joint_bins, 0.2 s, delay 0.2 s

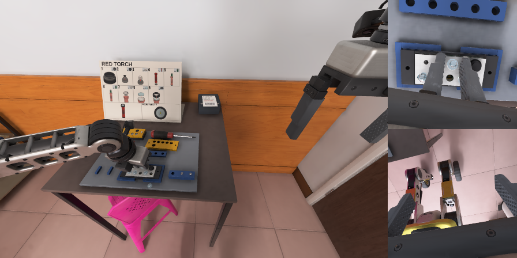R joints 129 57 -92 123 -55 103 -110, 301 -205 314, 0 0 -100, 0 -100 0, 110. L joints 61 60 -77 126 57 -80 59, 396 207 45, 29 -4 -96, -13 -99 0, 21. Torso joints 380. Base. Camera 124 5 461, 75 5 -66, 6 -100 0

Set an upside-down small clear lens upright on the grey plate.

128 128 128 128 128 128 128 255 128 128 128 128 128 128 128 19 128 128 128 128
